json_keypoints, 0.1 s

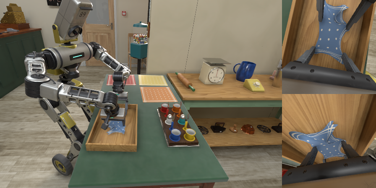R 511 -168 22, -18 39 -90, -91 -42 0, 79. L 463 -77 22, 18 -36 -92, -89 -46 0, 87. Base. Camera 907 -697 543, -38 80 -46, 89 45 4
{"right": {"points": [533.0, -214.6, 130.2, 556.3, -146.7, 22.1, 466.6, -188.4, 21.8]}, "left": {"points": [441.2, -34.8, 131.9, 415.4, -101.9, 21.9, 510.6, -52.8, 21.8]}, "base": [0.0, 0.0, 0.000]}

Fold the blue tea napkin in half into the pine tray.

{"right": {"points": [533.2, -215.4, 108.5, 556.5, -150.9, -2.1, 464.6, -192.4, 0.3]}, "left": {"points": [443.4, -38.0, 110.0, 415.4, -100.9, -1.9, 510.8, -51.9, -2.0]}, "base": [-0.2, -0.1, 0.000]}
